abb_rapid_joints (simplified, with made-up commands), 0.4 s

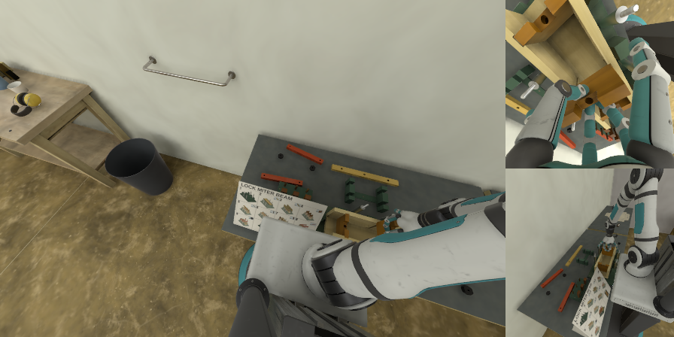R joints 53 19 131 1 35 -144, 287 -292 228, -4 7 -100, 0 100 7, 13, tips 0 -15 146, 89 -29 145, 8 11 146, -8 11 145, -100 -33 140. Torso joints 820. Base. Camera 5 204 950, 48 15 -86, 29 -96 0
MoveAbsJ [52.7,18.7,131.0,1.4,34.7,-143.7], v10, fine, tool0;
g_MoveTo 12.8;
Set_thumb [0.0,-15.4,145.8];
Set_index [89.3,-28.7,145.2];
Set_middle [7.9,11.3,145.6];
Set_ring [-8.2,11.4,145.4];
Set_little [-99.7,-32.5,140.1];
Set_torso [819.7];
Set_base [0.0,0.0,0.0];

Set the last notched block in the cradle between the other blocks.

MoveAbsJ [51.7,17.3,135.0,-0.8,27.8,-140.8], v40, fine, tool0;
g_MoveTo 12.5;
Set_thumb [0.0,14.7,122.8];
Set_index [89.2,-28.6,145.3];
Set_middle [5.9,-13.6,130.6];
Set_ring [-7.2,-11.6,133.4];
Set_little [-100.4,-32.7,139.8];
Set_base [0.0,-0.2,0.0];
